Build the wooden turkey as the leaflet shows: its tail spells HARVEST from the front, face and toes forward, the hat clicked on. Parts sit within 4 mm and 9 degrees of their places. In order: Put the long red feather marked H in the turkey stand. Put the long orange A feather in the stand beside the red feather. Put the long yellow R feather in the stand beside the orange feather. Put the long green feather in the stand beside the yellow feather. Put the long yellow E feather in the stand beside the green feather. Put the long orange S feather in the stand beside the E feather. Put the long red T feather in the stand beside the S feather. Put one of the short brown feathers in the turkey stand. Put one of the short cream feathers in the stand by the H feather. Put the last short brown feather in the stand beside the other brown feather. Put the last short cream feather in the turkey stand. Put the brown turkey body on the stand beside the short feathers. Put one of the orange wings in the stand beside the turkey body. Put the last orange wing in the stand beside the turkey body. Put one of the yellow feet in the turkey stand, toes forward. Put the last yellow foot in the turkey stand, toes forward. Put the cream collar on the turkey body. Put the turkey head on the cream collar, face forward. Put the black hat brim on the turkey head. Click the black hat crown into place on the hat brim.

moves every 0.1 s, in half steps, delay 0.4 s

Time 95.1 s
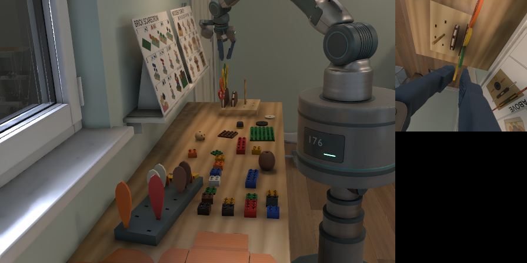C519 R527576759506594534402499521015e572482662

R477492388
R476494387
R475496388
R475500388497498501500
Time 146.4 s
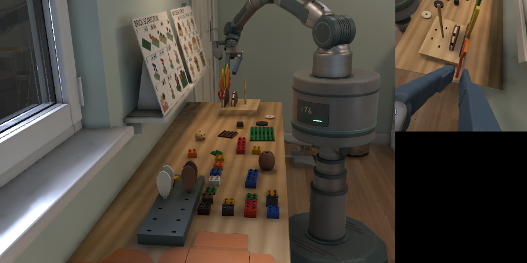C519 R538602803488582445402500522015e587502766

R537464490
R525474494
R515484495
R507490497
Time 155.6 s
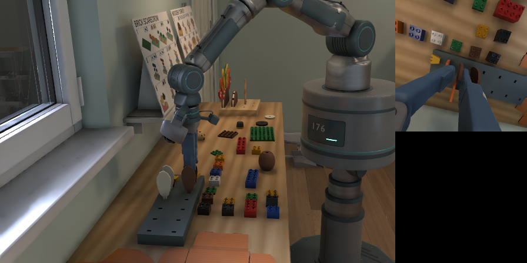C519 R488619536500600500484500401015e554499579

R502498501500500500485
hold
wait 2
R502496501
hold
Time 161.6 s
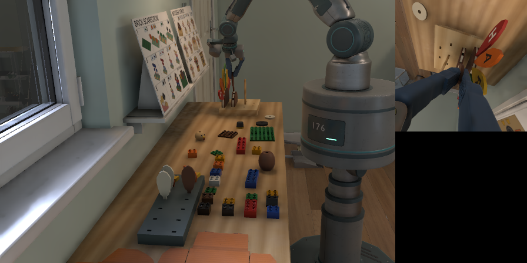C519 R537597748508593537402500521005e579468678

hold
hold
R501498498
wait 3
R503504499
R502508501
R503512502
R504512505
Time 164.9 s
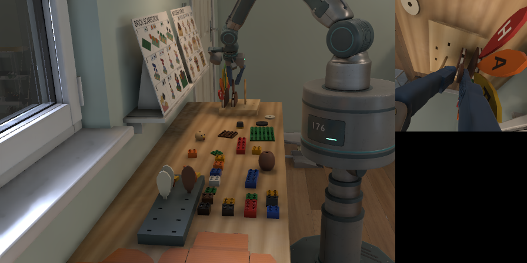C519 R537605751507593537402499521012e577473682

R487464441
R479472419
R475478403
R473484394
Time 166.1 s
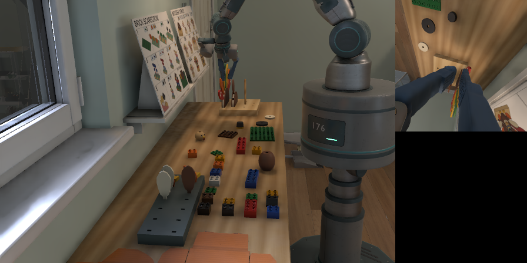C519 R524591707507592538402499520012e576459654

R469504390488470493500
R469506390488468493500
R469506390490468494500
R469504390490468494500
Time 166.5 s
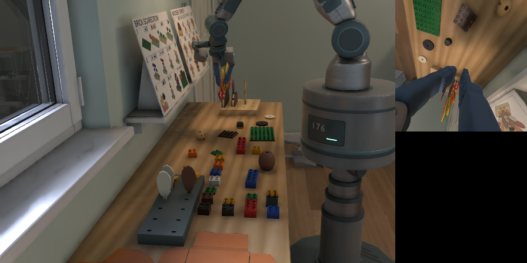C519 R518592684505593536400503508015e574459644

R469506390490468494500
R471506391489470495500
R469506390489470495500
R470506388490468496500
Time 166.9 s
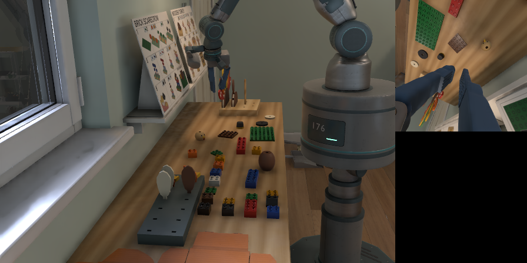C519 R511593661503595531401508486015e571460635

R470508388490468496500
R469508390490468496500
R469508390490468496500
R469508390490468496500
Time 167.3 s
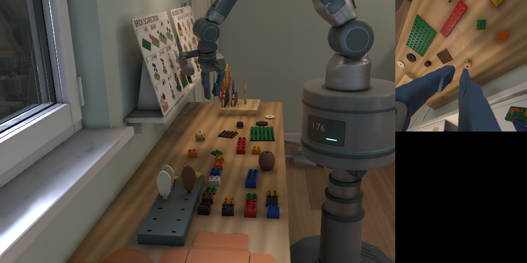C519 R505594638501597525407511464015e568462625

R469508390491468499500
R469508390491468499500
R469508390491468499500
R469508390491468499500
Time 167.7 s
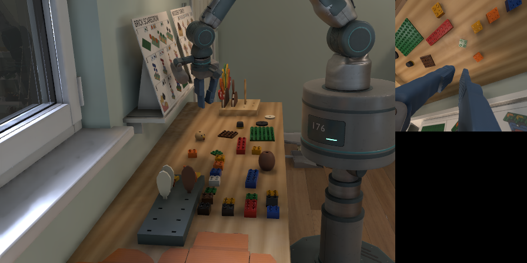C519 R498597615499598520418511444015e564466615

R469508390493468500500
R469508390493468500500
R469510390493466500500
R469510390493466500500
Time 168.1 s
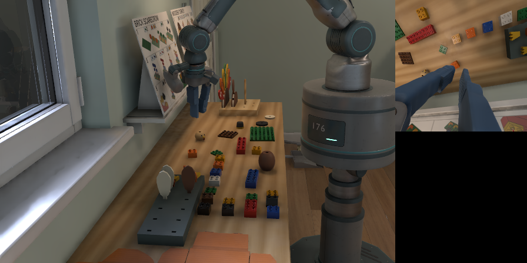C519 R492599592497599515433509426015e561472605

R471510391493468500500
R470510392492468502500
R470514392493470503500
R469514397493472503500
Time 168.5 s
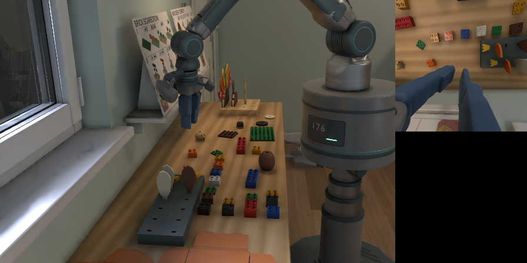C519 R485601570495599510453507412015e557481594

R473514406495476504500
R478514421496484502500
R484514438496490502500
R486514454
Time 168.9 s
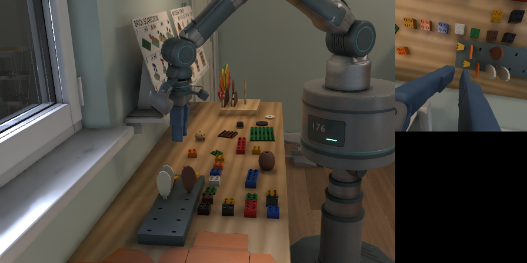C519 R478604547493600505473503404015e554493584

R490512470
R496510483
R500504493
hold
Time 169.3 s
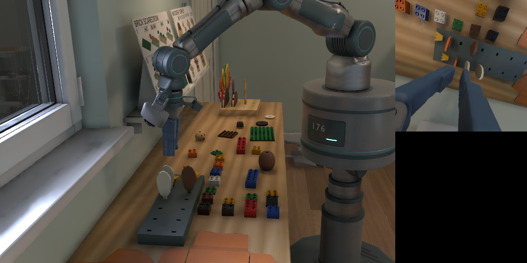C519 R474607531491600503484501401015e552504578

R502498501500500500500
hold
hold
hold
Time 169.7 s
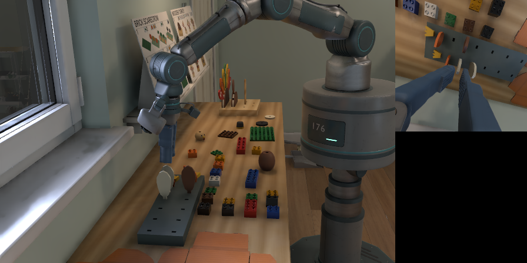C519 R472609528491600502484501401015e551508576

hold
R503496502
hold
R503496502
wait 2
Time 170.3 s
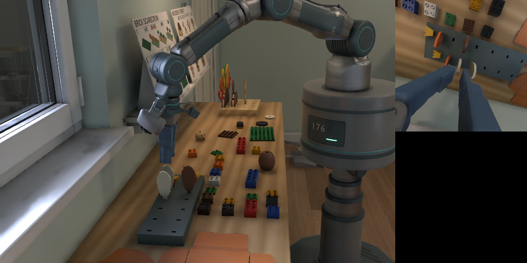C519 R472610528491600502484501401015e551508576

R502502501
R502510504
R501524503
R501532503
R501534503
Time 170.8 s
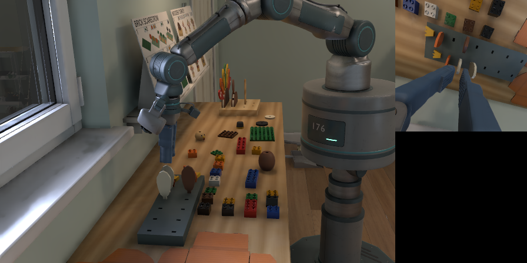C519 R472609528491600502484501401015e551508576

R500528504
R500518504
R501510506
hold
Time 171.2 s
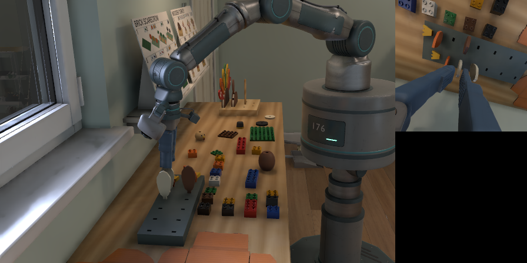C519 R472615528491600502484501401015e550511576

hold
hold
R502498501500500500485
hold
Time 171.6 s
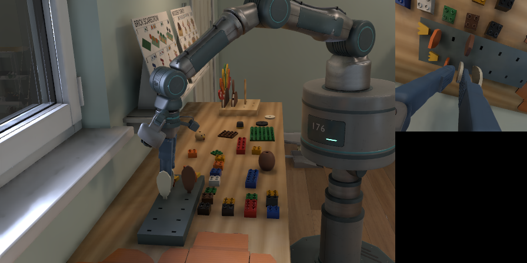C519 R472619529491600502484501401015e549513576

hold
R503496502
hold
hold
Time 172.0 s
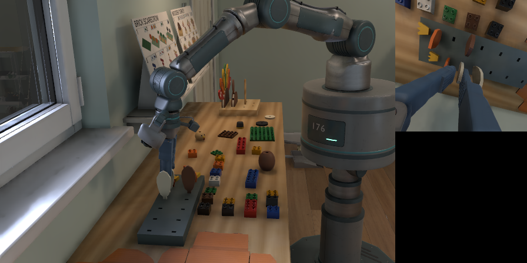C519 R472619529491600502484501401005e549513576

R503488502
R503476502
R503462502
R503454502
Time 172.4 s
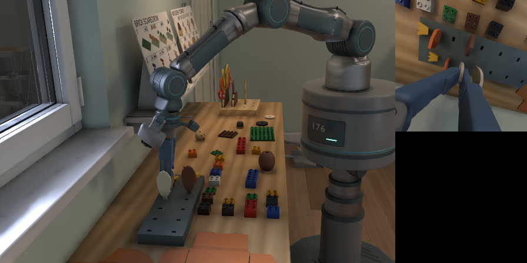C519 R472619529491600502484500401005e549513576

R506438506503502499500
R510426511503504499500
R517420527506510499500
R527424545508514498500
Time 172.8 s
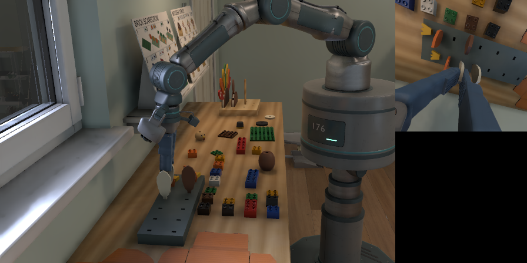C519 R472613529491600502484500401005e550509577

R537436565511520497500
R548450583514524497500
R554468596517526496500
R558480601518526497500
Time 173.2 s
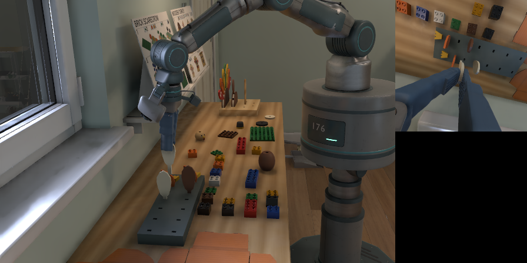C519 R475598535492599506478504403005e554497580

R561492603520526498500
R560500605519526500500
R556504607519526500500
R552504607518526502500
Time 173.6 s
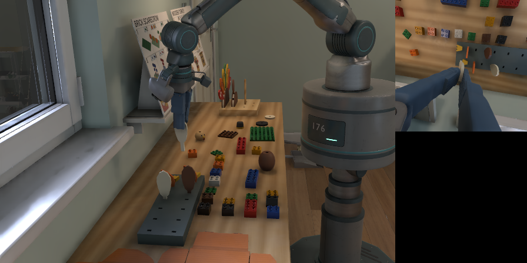C519 R485591553495598517461513409005e560482587

R548504609518526502500
R547504611520526503500
R541504612520526503500
R539504613518526504500
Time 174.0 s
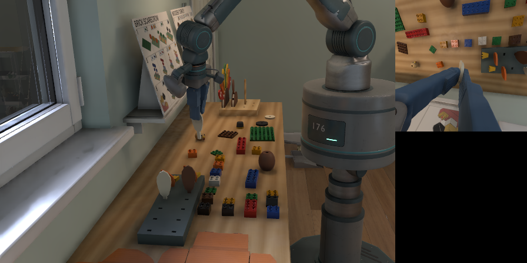C519 R496591575498596529445523420005e565473594

R536504614520526505500
R536502614520524505500
R533502614522524506500
R530502615521524508500
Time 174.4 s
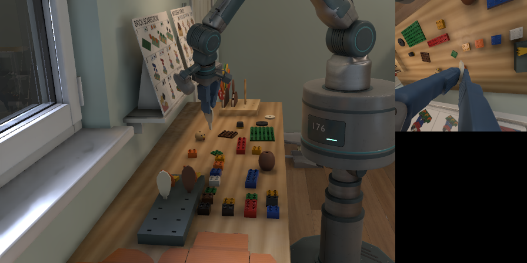C519 R505593598503592540431530435005e567468601

R529502614521522508500
R528502616520522510500
R528502616522522511500
R525502616522522511500
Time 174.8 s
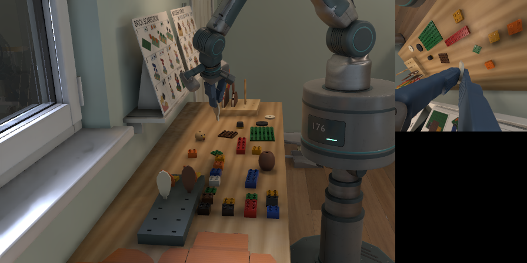C519 R511593621506586551419534452005e566466608

R523502615522520511500
R522502617522520511500
R523504615522520514500
R523506615522520514500
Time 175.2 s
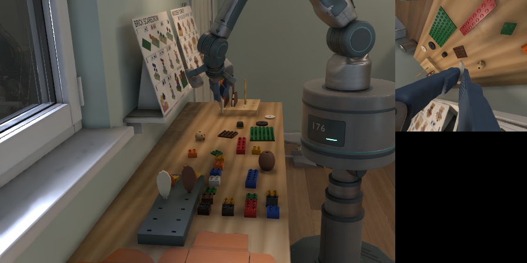C519 R516594645509579561411534471005e564466617

R523508615522518514500
R523510615524518515500
R523512612524516515500
R523514612523516516500
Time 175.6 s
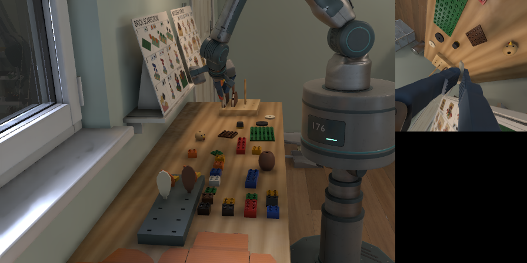C519 R520595669512570570405528489005e561468626

R524516613523516516500
R524520613523514516500
R525526609523514516500
R523528603521512515500
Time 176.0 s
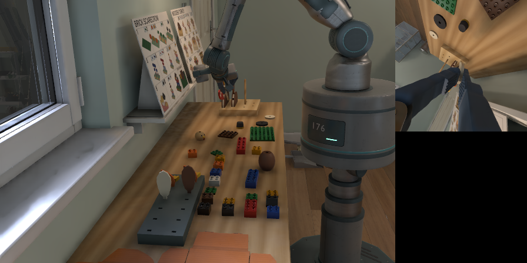C519 R524598693515560578402519504005e556473638

R521530592518510513500
R519530580513506510500
R515528563
R513524548503500502500
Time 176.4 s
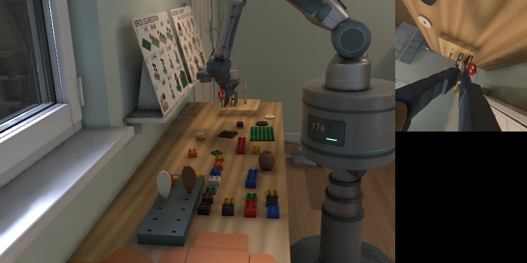C519 R529603715517550585402506517005e551482651

R509516531
R506510520502500501500
R504504509
hold
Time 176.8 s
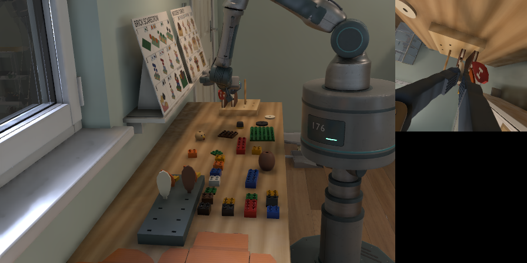C519 R532609729518546587402501520005e549489662

hold
hold
hold
hold
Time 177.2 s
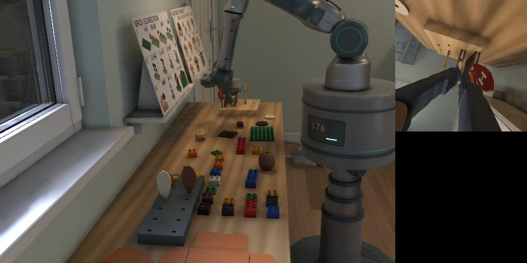C519 R532611732518545587402500520005e548491664

R503498499
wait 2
R503502502
R505504508499500502500
R505506510
R506506513
R506508513
R507508516
R507510519
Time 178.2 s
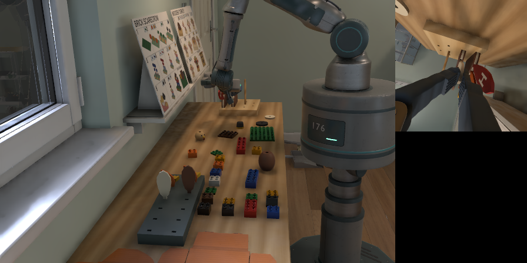C519 R533612733518546587402500520005e548492665

R506510520
R507508516
R505504510
hold
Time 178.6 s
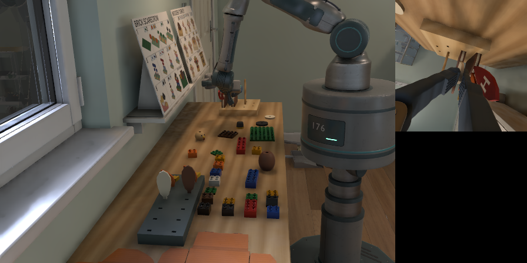C519 R533614736518545587402500520005e548494668

hold
R502498501500500500510
R502498501500500500506
hold
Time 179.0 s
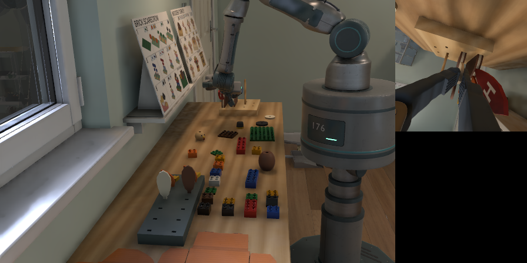C519 R534616739518546587402500520005e548495670

hold
hold
hold
R500494493
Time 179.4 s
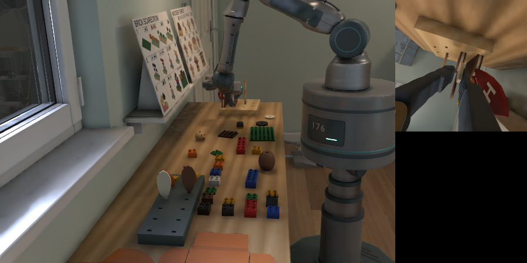C519 R534616739518546587402500520012e548496670

R495490485
R492484474
R493478465
R493472454
R491466443
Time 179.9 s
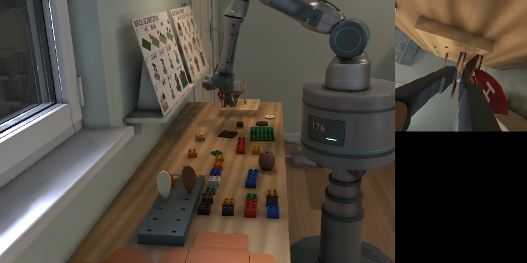C519 R533615738517546587402500520012e548495669

R487460426
R483452412
R482452402
R481458397
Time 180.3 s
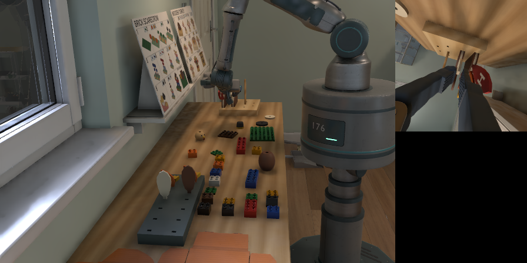C519 R531610728517546587402500520012e548490661

R480468394496498495500
R480476391491496492500
R478482390482490487500
R476488389477486484500
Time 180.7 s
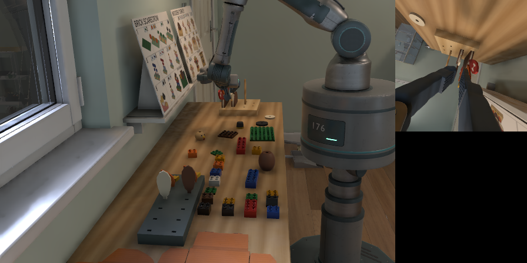C519 R527601709517546587402499519012e549483646

R477492388475484480500
R478496386473482479503
R478496386472480481500
R477498388471478482500
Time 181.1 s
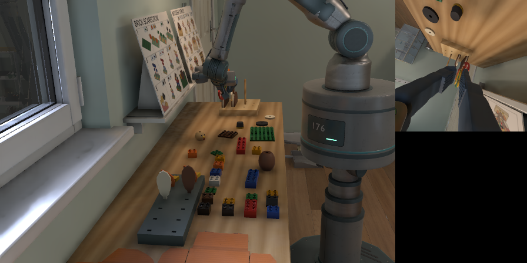C519 R522597686515553583401510512012e552477631

R476500387473478483500
R477500385473478483500
R477502385473476483500
R477502385473476483500
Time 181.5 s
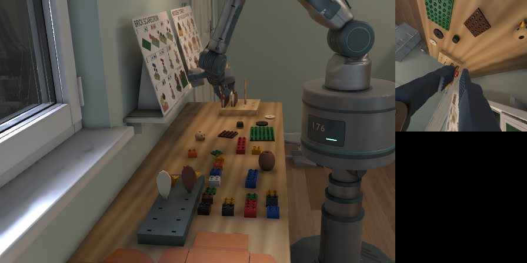C519 R517597662513565575403525495015e557472620

R476504387473474486500
R474504386474474489500
R477504385474472489500
R475504384474472489500
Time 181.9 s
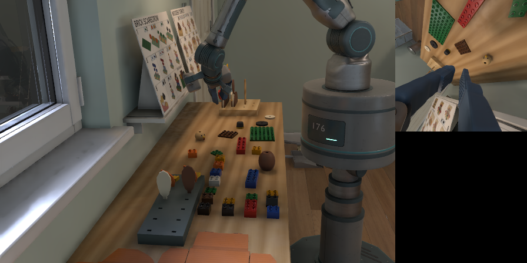C519 R512597638510576564409534474015e560471611

R475504384476472490500
R475506384475472492500
R477506385475470492500
R477506385475468494500
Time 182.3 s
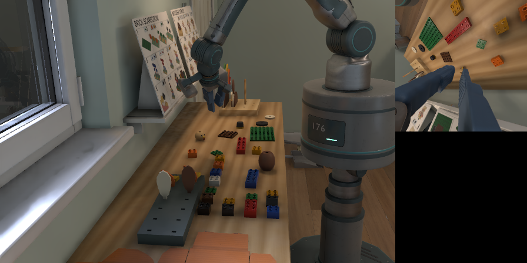C519 R507599614506585552420535451015e562472604

R475506384477468495500
R475506384477468495500
R474506386476468497500
R475506384477468500500
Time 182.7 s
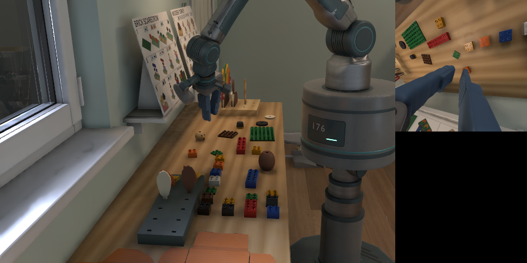C519 R502600590502592538435530430015e563474596

R477508385477468500500
R475510384478468501500
R473512387479468504500
R475512391479468504500
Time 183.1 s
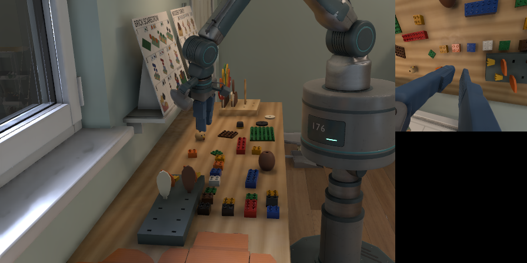C519 R497602566497597524453520414015e562479589

R478510402482474503500
R480512415486482503500
R484514434492488502500
R488516450
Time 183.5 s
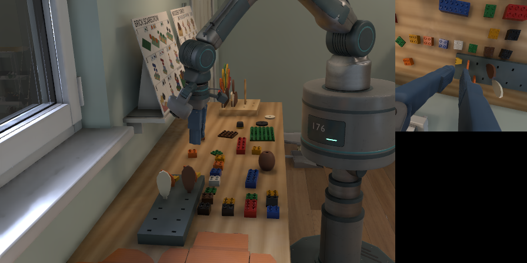C519 R492604543493599509474507404015e561486582

R491514469496498502500
R496510483
R499504494
hold
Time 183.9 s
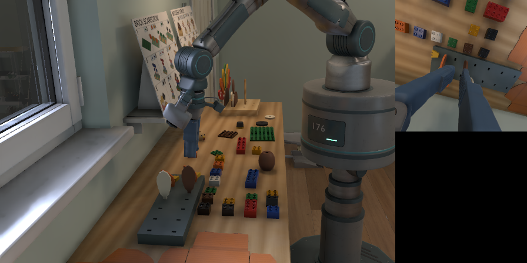C519 R488608528492600503484502401015e559494576

hold
hold
hold
hold
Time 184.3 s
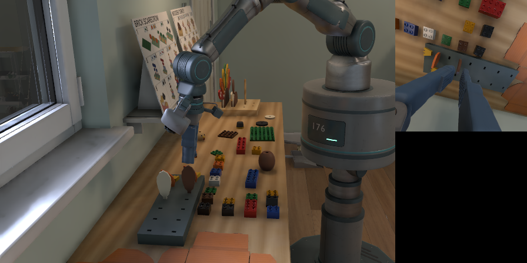C519 R487609525491600502484500401015e558496575

R501496503
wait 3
R502504501
R501512503
R499524502
R496530502
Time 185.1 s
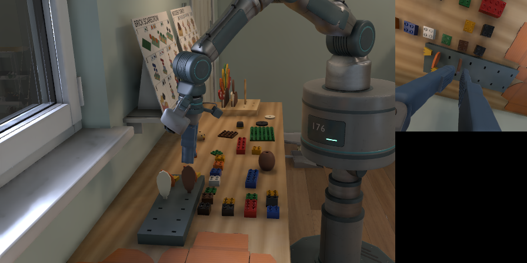C519 R487609526491600502484500401015e558496575

R498534503
R500530507
R503518507
R501510506
